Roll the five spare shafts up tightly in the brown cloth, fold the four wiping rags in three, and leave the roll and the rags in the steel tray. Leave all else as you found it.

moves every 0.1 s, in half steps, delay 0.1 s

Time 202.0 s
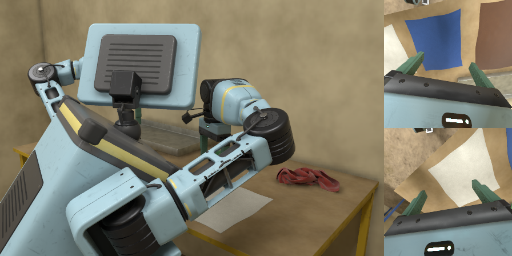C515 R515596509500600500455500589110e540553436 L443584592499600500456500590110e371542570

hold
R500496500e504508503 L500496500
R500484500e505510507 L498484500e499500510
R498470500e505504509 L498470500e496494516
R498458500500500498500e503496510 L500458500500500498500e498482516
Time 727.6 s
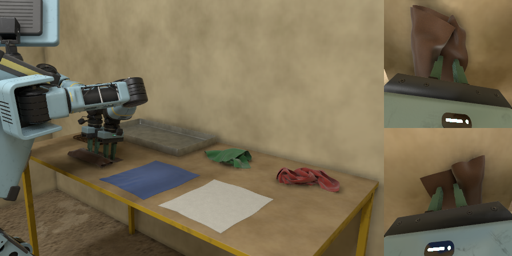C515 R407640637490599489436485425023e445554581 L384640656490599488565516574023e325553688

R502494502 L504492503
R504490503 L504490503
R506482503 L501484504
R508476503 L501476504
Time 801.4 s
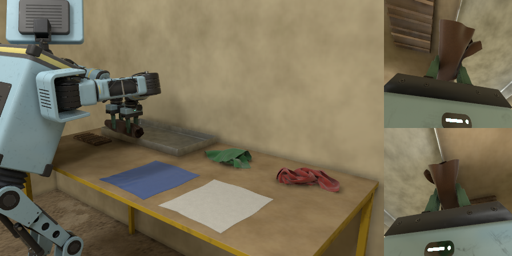C515 R423626704499600500435499424036e454555634 L401625722500600499565501576036e329549741

R510500530 L503500533
R508502527498502498500 L504500531
R507504523498502500500 L502504527500500502500
R507506519498500502500 L501508522497500504500
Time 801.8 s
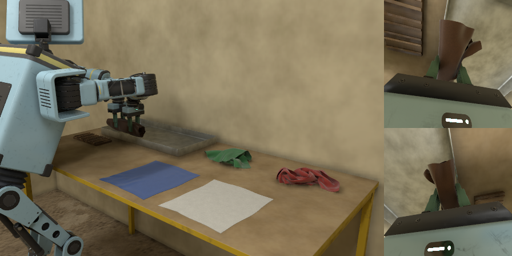C515 R424626711499600500435499424036e450556639 L402625729500600499565501576036e329551741

R506512513496500501500 L502510514495500503500
R505514507493502503500 L501512510495500505500
R504516503493502503500 L499514504495500505500e515510494
R504514501493500503500 L500514502495500505500e513506494
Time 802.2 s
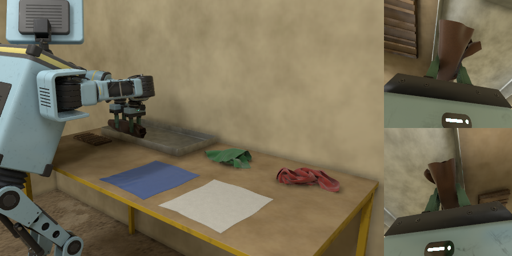C515 R425628714496600497435495424036e447559642 L403628733497600496565505576036e330554741

R504512499495500503500 L498512500
R504510499496502501500 L498510500497500504500
R504506499496502501500 L498506500497500504500
R504504499 L500502500
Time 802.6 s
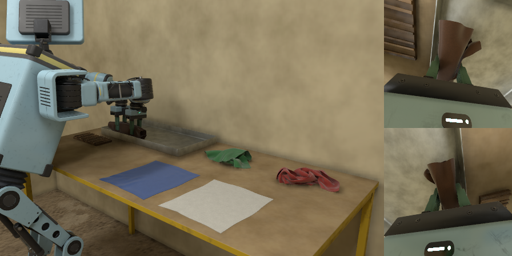C515 R425632715494600493435491424036e445562644 L403631733494600493565509576036e332555740

L498500500
hold
L498498500
hold
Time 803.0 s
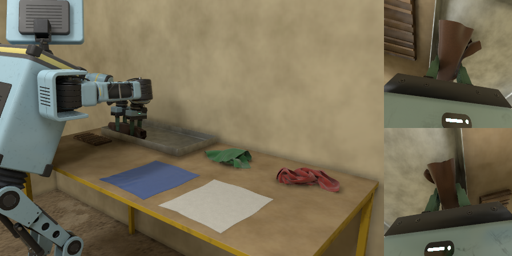C515 R425632715493599492435489425036e445562644 L403632733494599492565510575036e332556740

L498498500500500502500
R502500498498502500500 L498498500497500504500
R503500496495502503500 L498500498495500503500
R504502499491500507500 L498504500493500507500
R504506499489500508500 L498504500488500510500
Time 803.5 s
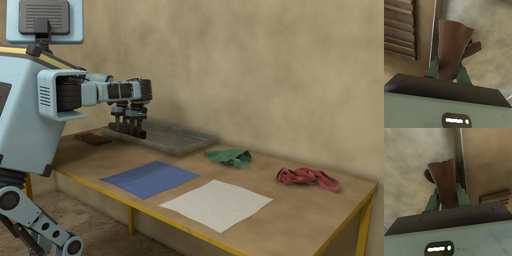C515 R425633715491599491435487425036e444563645 L403632733492599490565513575036e333557739

R503508496484502512500 L498506498486500514500
R505508497482502512500 L498508498484500516500
R504508499484500510504 L498508500486502514500
R502506498486500510500 L498506500488502512500
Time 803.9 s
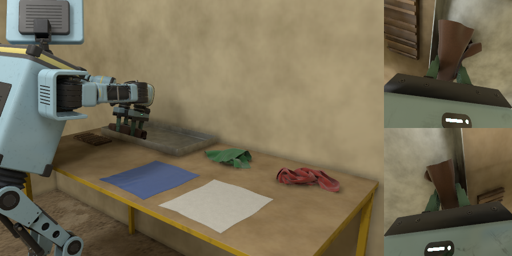C515 R425634715483596480437474427035e439567649 L403634733483596480563526573035e338561736

R502506498491502507500 L498504498491500509500
R502506498493502505500 L498504498493500507500
R502504498493500503500 L498504498493502505500
R502504498495500503500 L498504498495502503500
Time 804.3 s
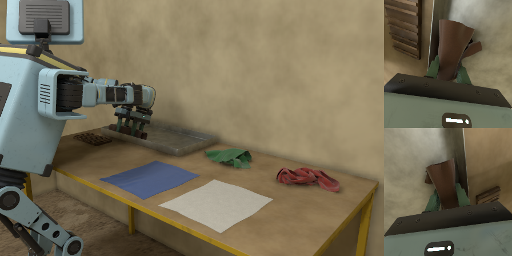C515 R425636714476593473439464429035e432570653 L403635733477593473560536571035e342565732

R502504500495502503500 L498504500497500504500
R502504500 L498504500497500504500
R502504498498500502500 L498504498
R502502498498500500500 L498502498498502502500
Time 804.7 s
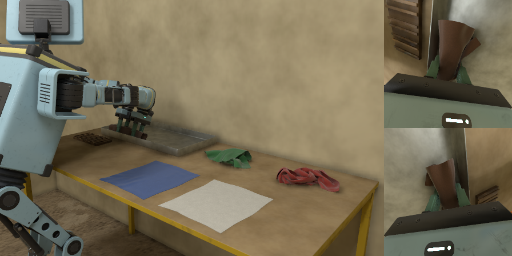C515 R425637715474592470440460430035e428571656 L403636733474592470560540570035e345567730

hold
R502500500 L500500500500500500504
R502498500500500500504 L500498498500500500504
hold
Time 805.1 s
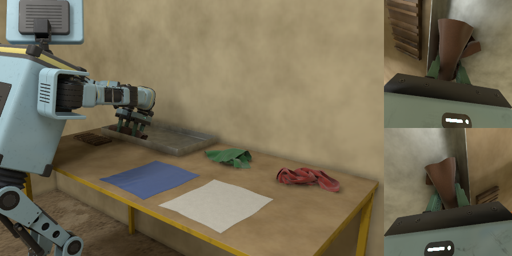C515 R425637714474592470440460431033e427571656 L403637733474591469560540569033e345568730

hold
hold
hold
hold
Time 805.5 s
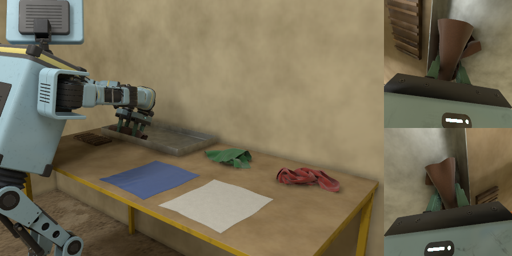C515 R425637714473591469441459431032e427572656 L403637733474591469559541570033e345568730

hold
hold
hold
hold
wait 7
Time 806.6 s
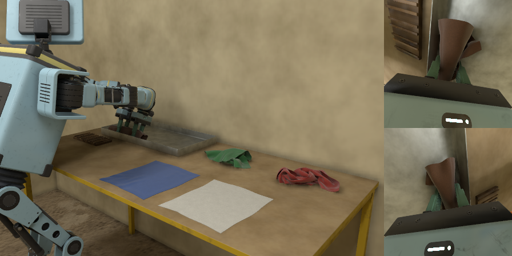C515 R425637714473591469440459431032e427572656 L403637733474591469559541570033e345568730

hold
R500500500500500500504 L500500500500502500504
hold
hold
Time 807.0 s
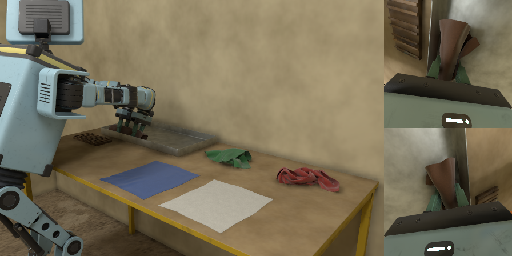C515 R425637714473591469441459431032e427572656 L403637733473591469560541569032e345568729

L498498500500500500500
hold
hold
L500500500
R502500500500500498510 L500502500500502500510
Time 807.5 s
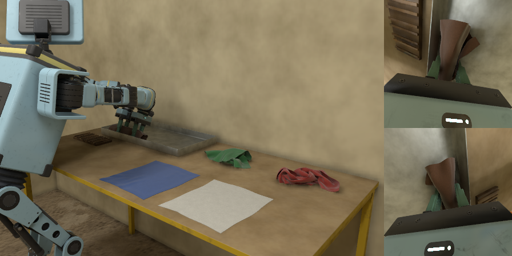C515 R425637714473591469441459431032e426572657 L402637733473591469559541569032e345568730

R502500502500500498506 L502500502500502498506
R503500505502500498513 L503500505502500498508
R507504507502500498500 L507502509502500498500
R511504510505500497508 L509500509502500498509
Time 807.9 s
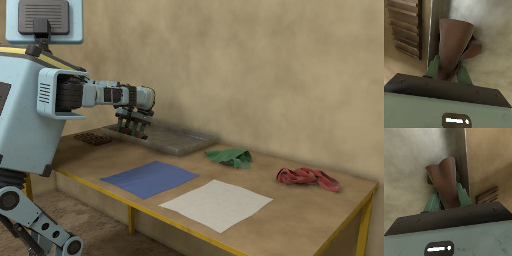C515 R425637714474592469440460430044e426571657 L403637733474592470560540569044e345568729

R510502512505500497500 L509500509505500497500
R510504512505500497506 L509502509505500497505
R510502512505500497500 L508500511505500495500
R509502509505500495505 L508500511505500495505
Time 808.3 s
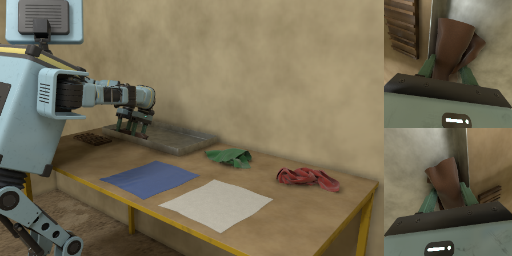C515 R427636716476593472440463429057e426571657 L404636735476593472561537571057e346567729

R509502509505502495500 L508500511505500497500
R509502509505500497503 L509500509505500497500
R509498509505500497500 L509496507505500497500
R507496509505500495500 L509494509505500495504
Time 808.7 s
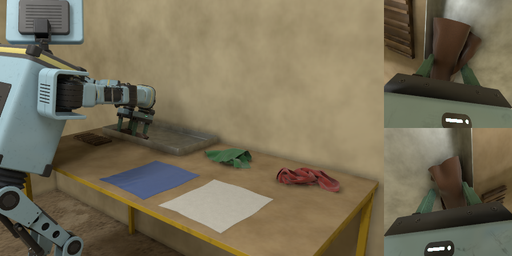C515 R429637718479595476438468428065e426570657 L406636737479595476562533572062e346567729

R507494509505500495500 L507494509505500495500
R507494507505500497500 L507494507505500497500e500486500
R507494509505500497503 L507494507505500497500
R509494509505500497500 L507494509505500497500
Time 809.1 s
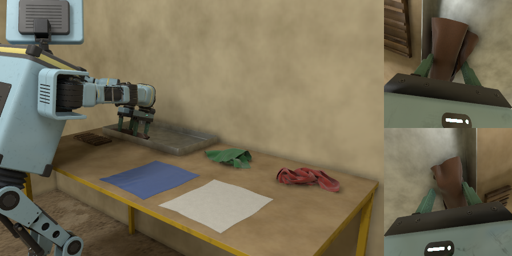C515 R430636720482596479437472427065e427569657 L407635739482596479563528573066e345565730

R505494507505500497500 L505496509505500497500
R503496505 L505496505
hold
hold
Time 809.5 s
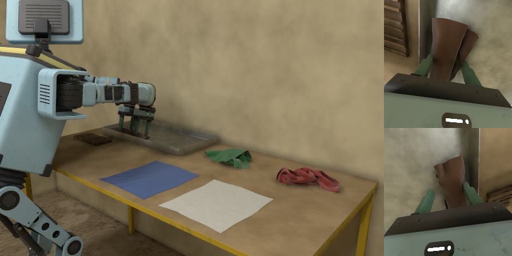C515 R431634722484597482437476427068e428568656 L409634740484597482563525573066e345563730

R500500500
hold
R500498500500500498500 L500500502500500498500
R500494500502500498500 L500496502502500498500
R502490502505500497500e517484494 L502490502505500497500
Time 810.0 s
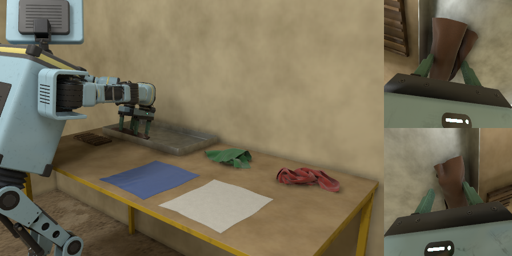C515 R431634721485597482437476426068e428568656 L409634740484597482563524573066e345563730

R504482503505500495500 L502482500507500495500
R502476502507500493500 L501476504507500493496
R502472498509500493500 L503474508509500491500
R503470494509500493500 L502476512509500491485
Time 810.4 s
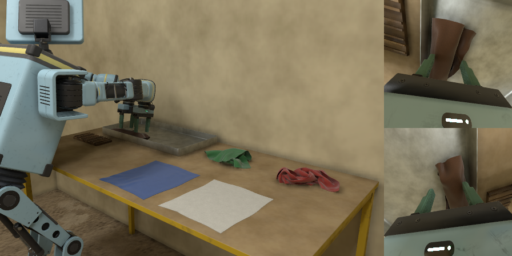C515 R432630722489598486436482425068e433564654 L409630741489598487564518575062e342560733

R506470487509500493500 L501482522509500491500
R505470480509500493500 L499490532511500492480
R506470473509500493500 L500494540512500490500
R506470471509500493500e540462461 L500496542512500490477
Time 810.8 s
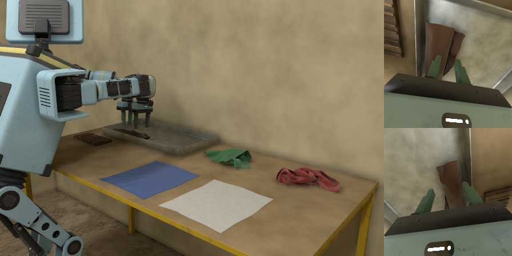C515 R433623719494600493435491425068e442558647 L409626746495600495565507576028e338556736

R506470471507500493500e534466462 L500498544512500490500
R504472474507500495500e529478466 L498498538509500491493
R505480480505500497500e522486471 L498500530507500495500
R504488486502500498500e513488482 L499500518505500497500
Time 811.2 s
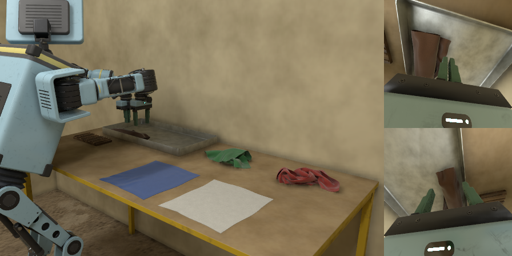C515 R434617713499600499435499424068e450552639 L409626755502600502565497576004e334555738

L501498508
R500498498500500500500 L499498504502500498500
L500502500
hold
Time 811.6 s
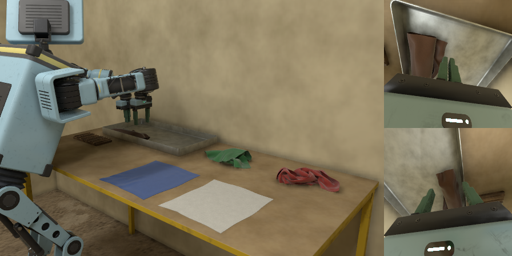C515 R434616711500600500435500424068e452550636 L409626757504600504565495576004e333555739

L502502500
L504512501
L504524503498500502500
L507536505
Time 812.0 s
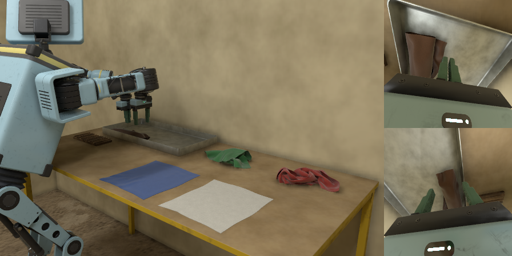C515 R434616711500600500435500424068e452550636 L409628757504600504565495576004e334556739

L509542505e522524487
L508542503500500502500e518520485
L504534503
L500526500
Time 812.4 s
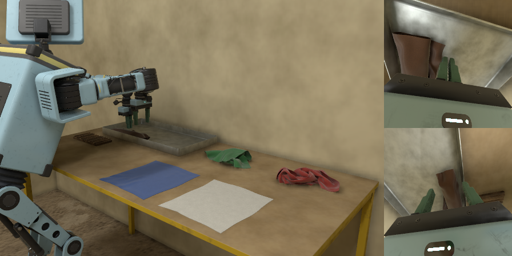C515 R434616711500600500435500424068e452550636 L411636758502600503565497576004e338561736

L498520498
L495512495
L491508493
L491502491
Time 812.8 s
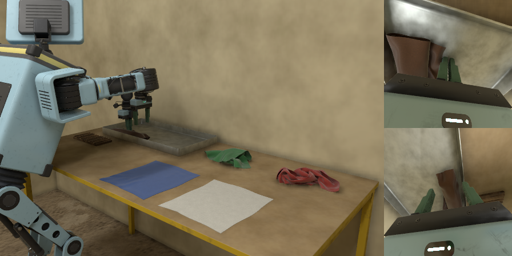C515 R434616711500600500435500424068e452550636 L410640757502600503565497576004e338563735

L490500486
L490500486
L490500488
L490500486
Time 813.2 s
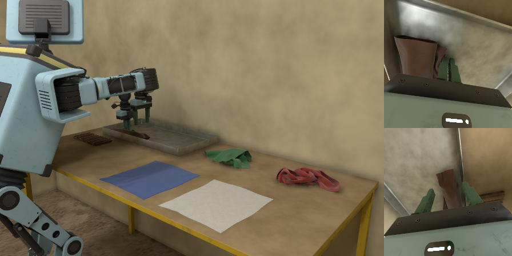C515 R434616711500600500435500424068e452550636 L408640755502600503565496576004e335562737

L490500488
L491500491
L495500493
hold
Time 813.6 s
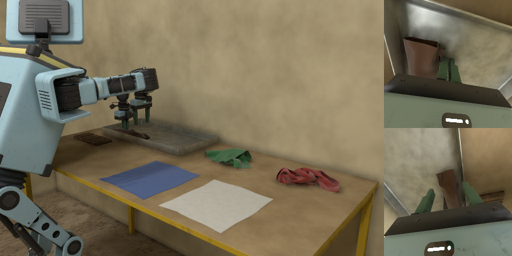C515 R434616711500600500435500424068e452550636 L406640752502600503565496576004e333561739

hold
hold
L500492500
L500480502
L501466504
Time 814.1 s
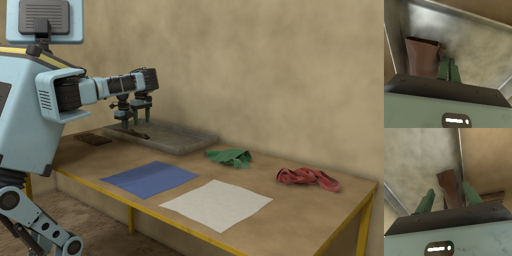C515 R434616711500600500435500424068e452550636 L406639752502600503565496576004e333561739

L504458503500502500505
L505448497500508498500e495464503
L502440488502514498507
R500500500 L499428478504524499500
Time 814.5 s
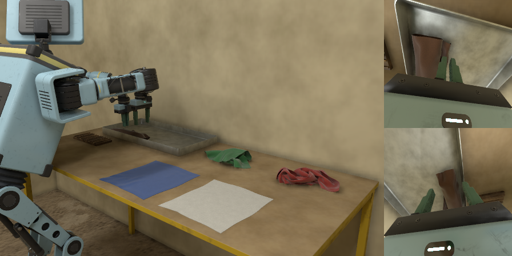C515 R434616711500600500435500424068e452550636 L407629752503600503568496573015e332556740

L498424471507530497504
L498436475504528499500
L501454480502520498500
L501476490502510500500
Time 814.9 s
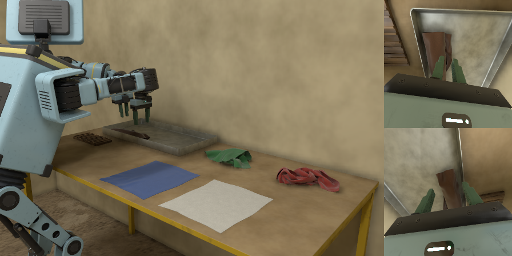C515 R434616711500600500435500424068e452550636 L406615747505600506581492558020e328547741

hold
L500500500
hold
R500500500500500500504 L500502500500500500510
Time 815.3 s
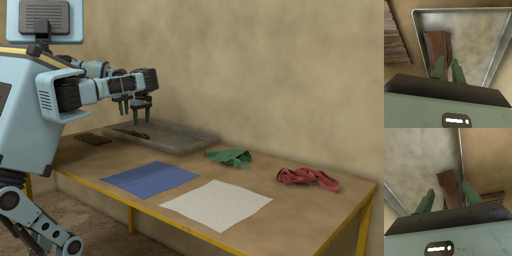C515 R434616712500600500435500424068e452550636 L406613746505600507583492556020e327545741

R497504506 L499508496498496500500
R494512511500500500507 L499514492498492502524e507500497
R489518517 L500524488496486501500e507504497
R487522520500500500507 L500530486495482503527
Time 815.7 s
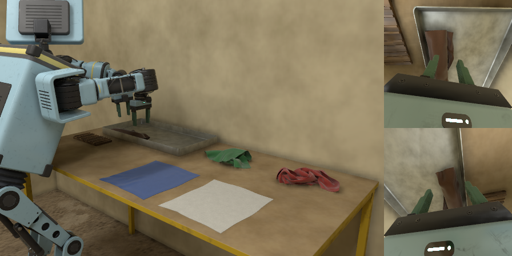C515 R433618713500600500435500424079e451551638 L406615745505600506580493559050e328545741

R485524522 L496534483495482503500
R485524522500500498507 L498532484495482503525
R485524522 L498532484493482503500
R487526520 L498534484493484503510
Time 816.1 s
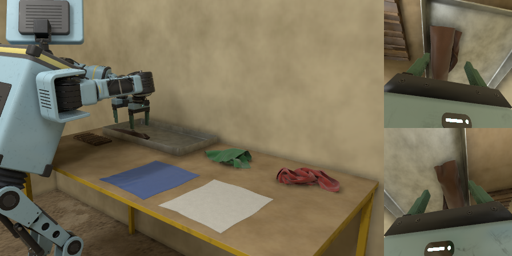C515 R430623718500600500435500424093e447555642 L406622741502600503571497570090e330549740

R492528515 L500532488496488501500
R495530509 L499532492498492502500
R497530504 L498532498
R498532500500500500503 L500532500
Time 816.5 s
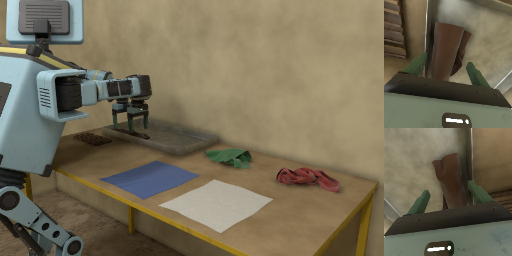C515 R428630721500600500435500424093e443560646 L406630739500600500565500576095e331554740

R500530500 L500532500e505510497
R500530500 L500532500
R502526500 L500540500
R502522502 L500544500
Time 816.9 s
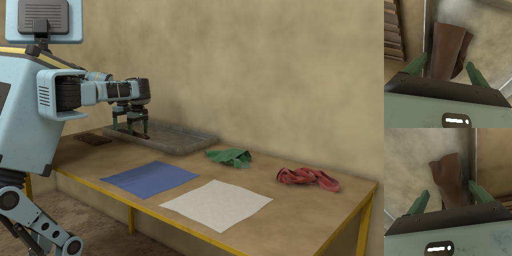C515 R428635720501600500435500424095e442562646 L406631739499600498565502576095e333555739

Re497500504 L500544500
L500544500
L500542500509500493500
hold
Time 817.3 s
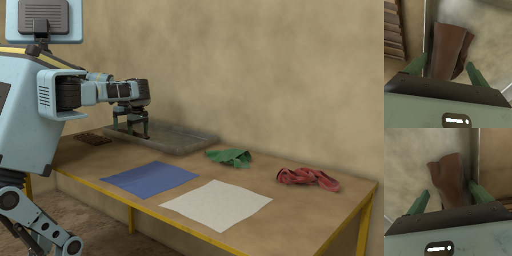C515 R428637720500600500435500424096e442563647 L406632739497600496565505576095e334556739

L500540500
L500528500
L502514500
L504500503
L505488505
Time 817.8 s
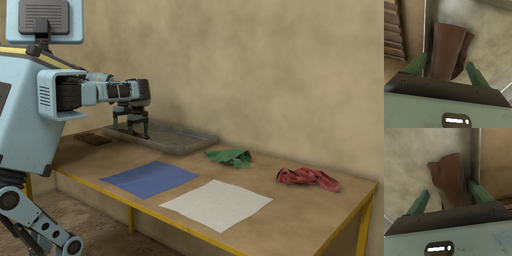C515 R428638721500600500435500424096e442563647 L406632739497600497565504576095e333556739

L505490505
L505498505
L501510504
R500502500 L502514502
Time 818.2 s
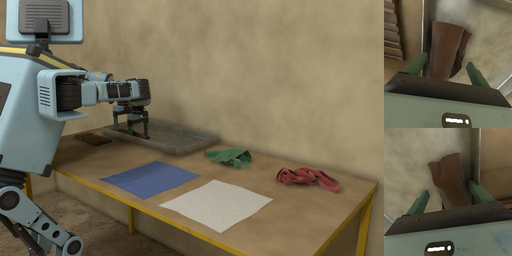C515 R428637721500600500435500424096e442563647 L406631740500600500565500576095e333555739

L500514502
L500510500
L500506500
hold
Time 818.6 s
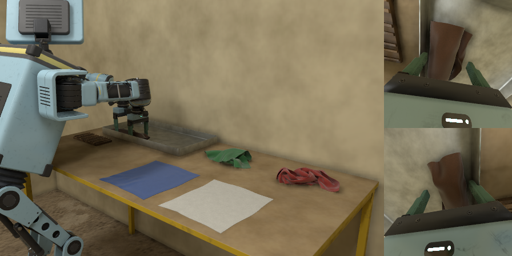C515 R428637721500600500435500424096e442563647 L406633740500600500565500576095e333556739

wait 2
L500504500
L500508500
L498510500
L498512500
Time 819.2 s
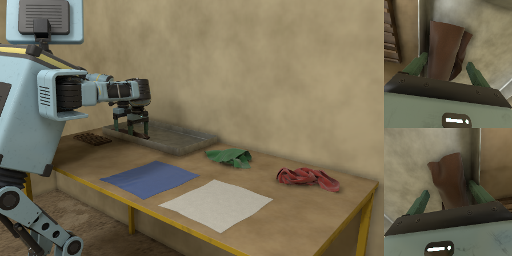C515 R428637721500600500435500424096e442563647 L407634740500600500565500576095e333557739

L500512500
L500508500
L500504498
hold
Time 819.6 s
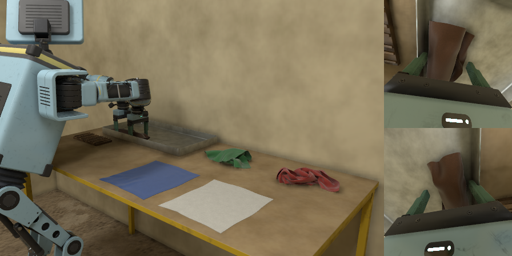C515 R428637721500600500435500424096e442563647 L406636740500600500565500576095e333558739

hold
hold
R502500502 L500502502
R503500505
R505500505 L502504502
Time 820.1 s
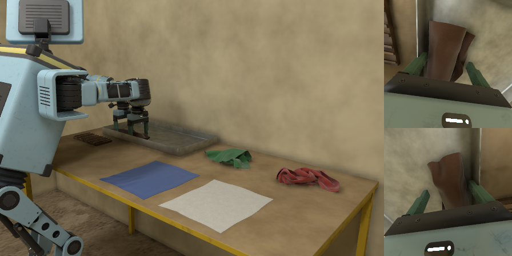C515 R429637721500600500435500424096e442563647 L406636740500600500565500576095e333558739

R507500507 L504502503
R507498507 L505500505
R505496507 L505498507
R505496507 L505496507e505494497
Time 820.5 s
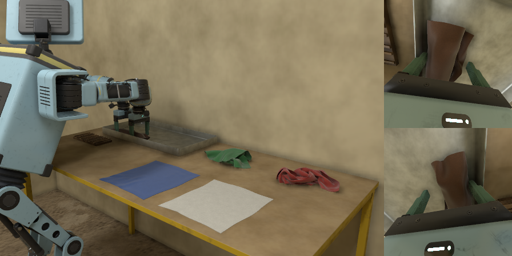C515 R430637722500600500435500424096e441563648 L407637741500600500565500576095e334559739

R505496507 L505494505e511492496
R507494507 L507494507
R507494507 L505494507
R505496507 L505494507
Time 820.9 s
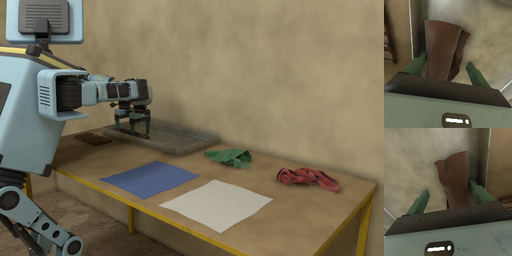C515 R431636723500600500435500424096e440563649 L408636742500600500565500576095e335558738

R505494507 L505494507
R505494507 L505494507
R505494507 L505494505
R505496505 L505496505
